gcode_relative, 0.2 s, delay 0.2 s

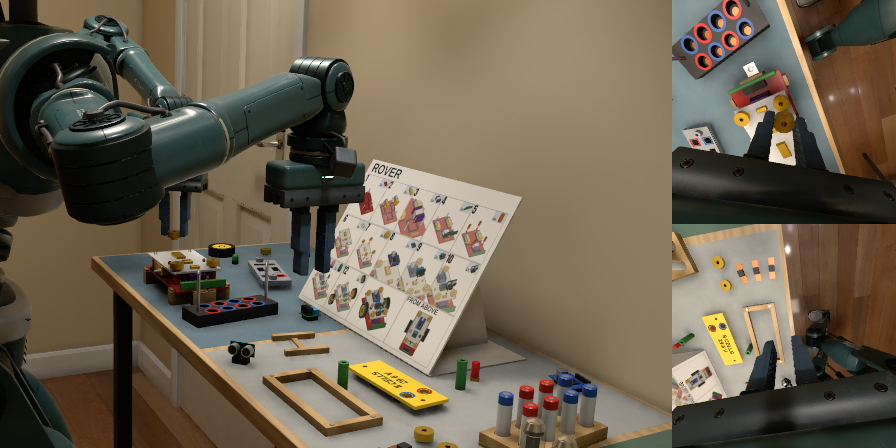R 279 -421 221, 0 0 -100, -100 -10 0, 19. L 312 177 133, 0 -1 -100, -81 59 -1, 24. Base. Camera -180 -1287 471, 48 85 -20, 87 -48 5

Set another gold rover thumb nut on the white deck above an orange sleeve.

T2 G91 G1 X0.6 Y40.9 Z-4.6 A0.1 B-0.1 C18.6 S0.0
